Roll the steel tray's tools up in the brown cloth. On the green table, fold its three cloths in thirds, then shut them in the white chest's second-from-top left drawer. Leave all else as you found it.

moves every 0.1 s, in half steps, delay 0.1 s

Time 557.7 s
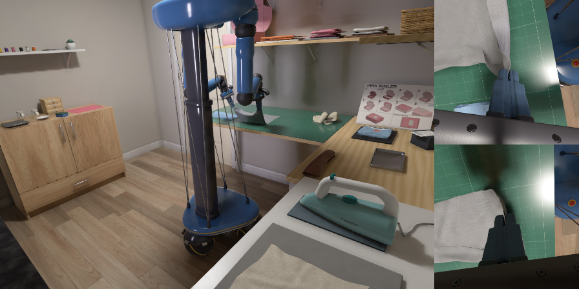C521 R572614706510599511436515425002e539572627 L526614745539590482414528457001e452572696

R487536490492500506500 L485536492513526510500
R487532490494500505500 L485532489512528508500
R487528490495500504500 L485528489511530507500
R485524489495500504500 L484526487511530507500
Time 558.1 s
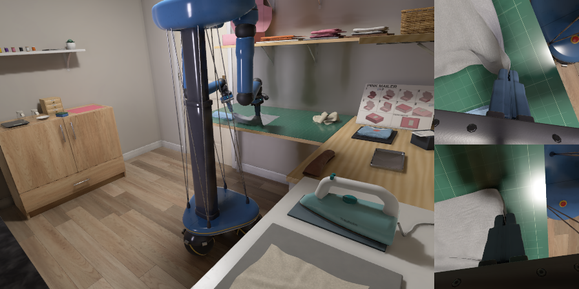C521 R569622704505600506435508424002e539572626 L523622743530594484406526478001e450572695

R487524488494500505500 L485524489511530507500
R487524488494500505500 L485524489509530508500
R487524488495500504500 L485524489509530508500
R487524488494500505500 L487524488511530507500
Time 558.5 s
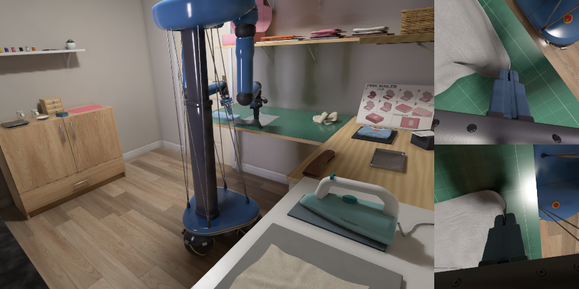C521 R565628702501600501435502424002e538572625 L519628740520597486402521506001e448571695

R487524488494500505500 L485524489511530507500
R487524488495500504500 L485524489509530508500
R485524486495500504500 L487524488509530508500
R488522486494500505500 L490522488508532503500
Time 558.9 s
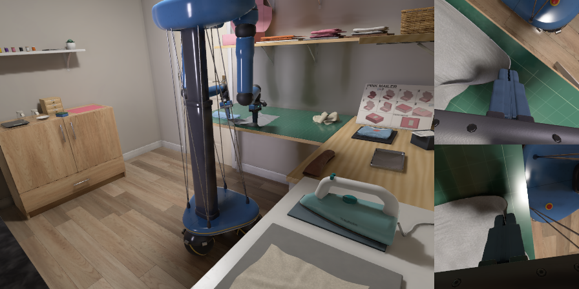C521 R563633699498600498435497424002e538572625 L517633738513599489405515527001e447571695

R492522488494500505500 L494522490507534502500
R494522490494500505500 L497522490506534500500
R494520490495500504500 L497522490506530500500
R495512494 L496514493503518500500
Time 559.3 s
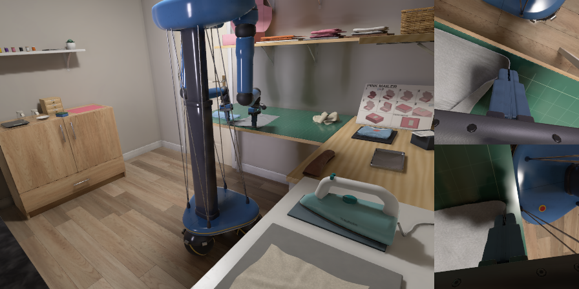C521 R561638696494600493435491424002e538572625 L515638736508599492415511551001e445571695

hold
hold
L500500500500500500500
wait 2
L500500500503504503510
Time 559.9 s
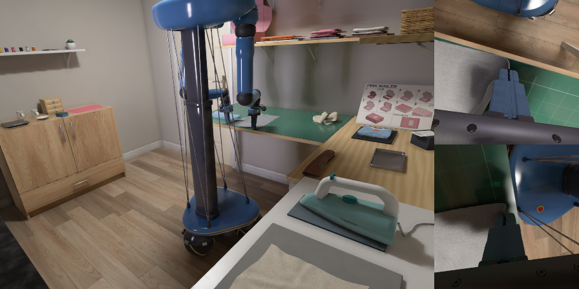C521 R560640696493599492435490425002e538572625 L515640735508599493419510558001e444571695

L500500500504506505515
L500502500505506503500
L500504500507506505500
L497510500506508508500
